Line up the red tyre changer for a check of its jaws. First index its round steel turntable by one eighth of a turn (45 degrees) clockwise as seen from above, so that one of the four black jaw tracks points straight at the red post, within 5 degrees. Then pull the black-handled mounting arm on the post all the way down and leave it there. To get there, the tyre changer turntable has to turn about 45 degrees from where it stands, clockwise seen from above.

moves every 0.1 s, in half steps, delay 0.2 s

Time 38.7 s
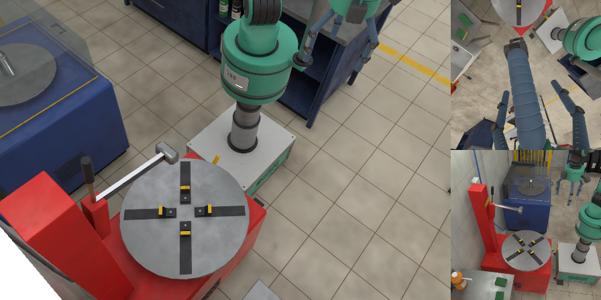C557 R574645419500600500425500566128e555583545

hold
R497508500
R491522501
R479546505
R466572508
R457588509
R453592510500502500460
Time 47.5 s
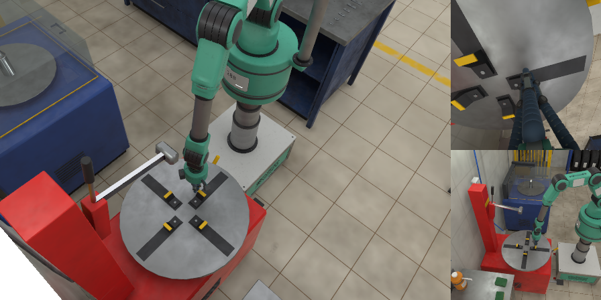C557 R488860435499600500524501597002e506665472

R453400497494498495500
R452402495489496495500
R450404489486496495500
R449404488482494493540
R448404486480492493540
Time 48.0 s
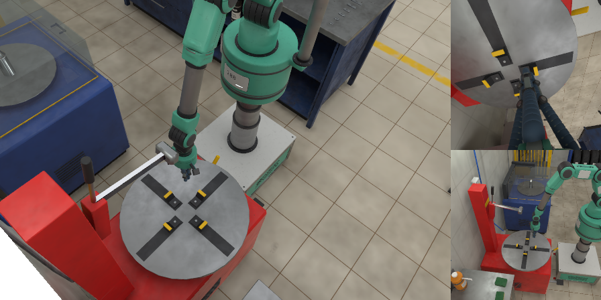C557 R477834435502600493523506597002e503644487

R449406481477492492540
R448406476476492490540
R449406478476492490540
R449404478474492492540
R450404475474492492531
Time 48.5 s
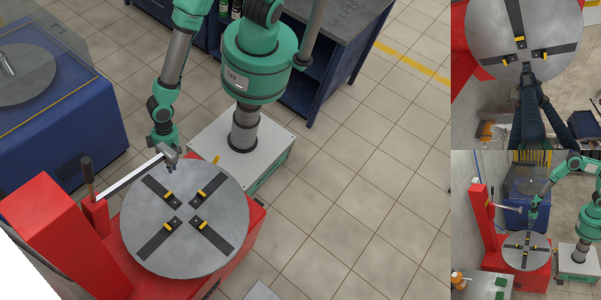C557 R463808431510596473518525595020e501631507

R450406472477492492500
R452406471477492492500
R454406471474492492500
R452404471474492492500
R453404470476492490500
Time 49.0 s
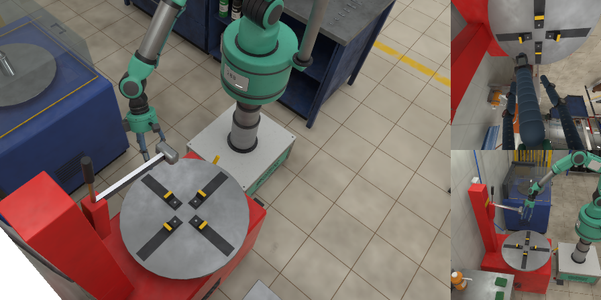C557 R449781423520586453513545588075e499626520

R456404467474492492500
R456404467474494492500
R458404466473494490500
R460404465473492490500
R460404465476492490500
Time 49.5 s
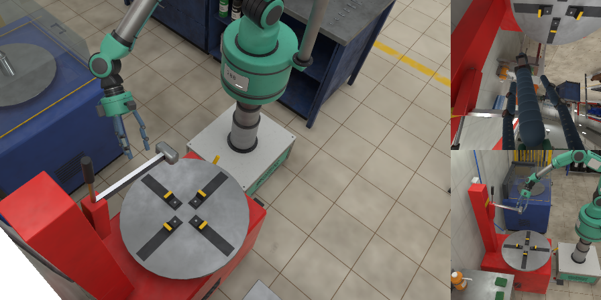C557 R437754415530571436511564576075e495624525

R463404463476492490500
R466406460474492492500
R465404459474492492500
R467402458476494490500
R470404455476494490500
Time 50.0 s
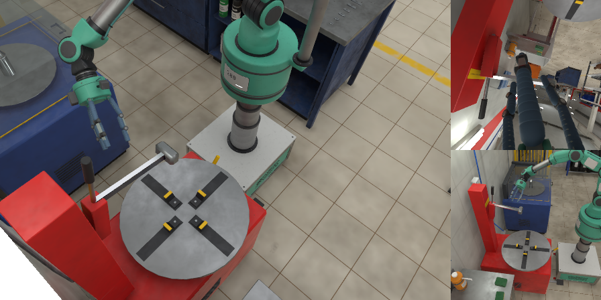C557 R426727405540551424512579560075e487626524

R474404454480494493500
R478406449485496493500
R483406446489498495500
R488410442492500496500
R492414439493500498500
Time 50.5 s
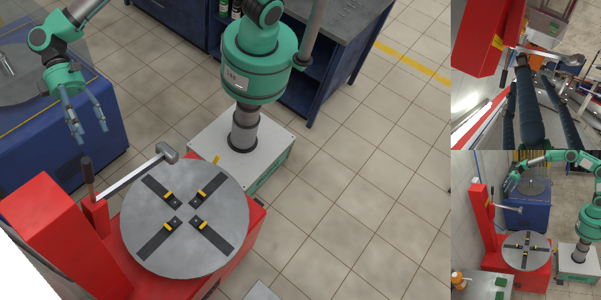C557 R417700393548534419514588545075e480628520

R504428438
R512446439
R515468457
R512484472
R508496487
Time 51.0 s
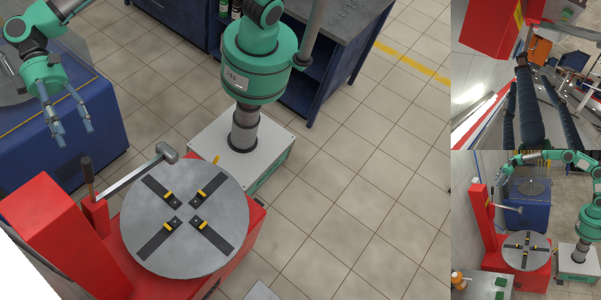C557 R417679376549530418515590542075e479628513

R502498496
hold
hold
R510508483
R521514465
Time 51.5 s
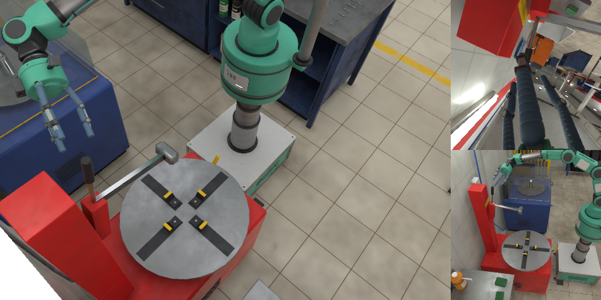C557 R418677373549529418515590541075e480628511

R533522444
R542524432
R540524436
R533518446500500500460
R521512465500500500460
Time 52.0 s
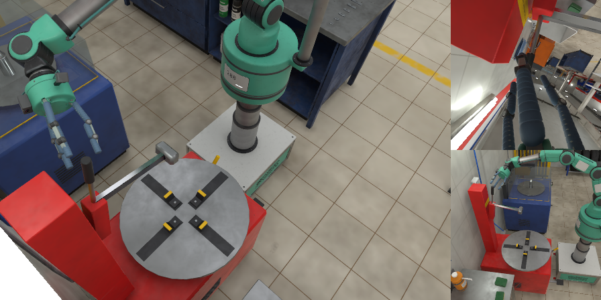C557 R425682361549529418515590541075e481631505

R512506479500502500460
R506502491
hold
R500500500500500500460
R501498502500500500464
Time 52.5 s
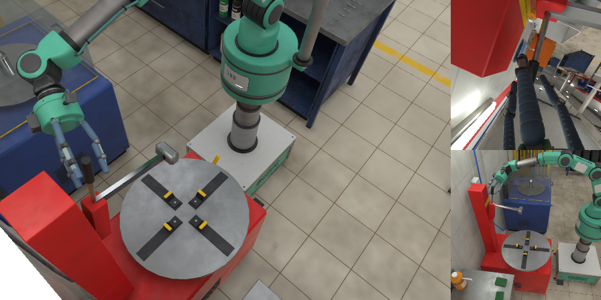C557 R430685352549529418516590541061e482633501

R501498502
Re501526502
hold
hold
R507500510497498502500
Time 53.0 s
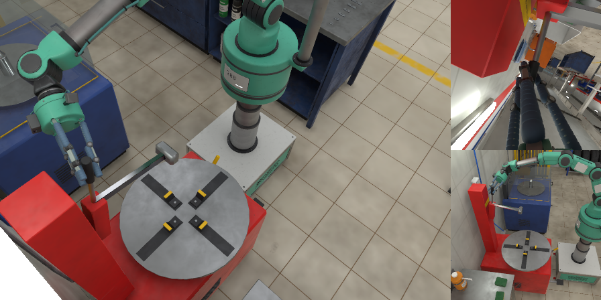C557 R430685352548530418515590541035e483633501

R517502520494498505500
R533508538487500512500
R545514551482500516500
R554524564477498519500
R561532570477498522500
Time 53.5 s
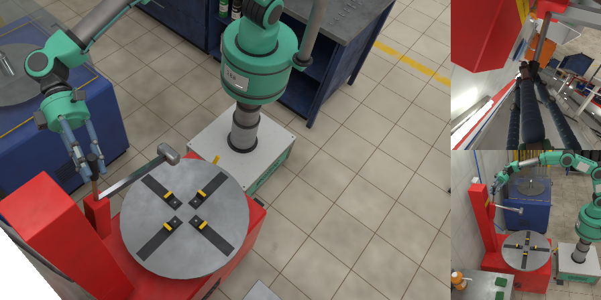C557 R434686356547527416511593536034e486631505

R562540571475498523500
R560546568476498525500
R554552564476498525500
R553558563476498525500
R551564559476498525500
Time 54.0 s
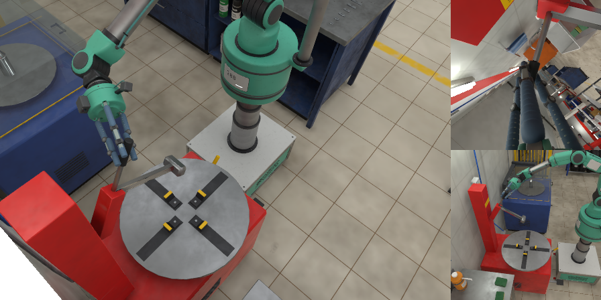C557 R449695373542515410491599512035e499625518

R548568556476498525500
R546574553476498525500
R543578548476500525500
R536582543476500525500
R534586540476500525500
